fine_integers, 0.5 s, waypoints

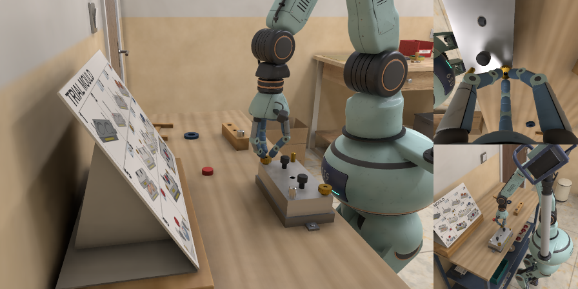R 290 83 94, 1 0 -100, 87 -50 0, 13, tips 0 -14 147, 12 7 146, -13 8 147. Base. Camera 562 871 428, -17 -92 -36, -98 18 0
29032,8259,9416,27180,15721,83,1269,0,-1415,14680,1185,701,14624,-1307,759,14706,0,0,0

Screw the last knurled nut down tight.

29004,8249,8759,26798,16373,-8,1252,0,-1395,14611,1184,703,14618,-1342,738,14688,3,-14,1
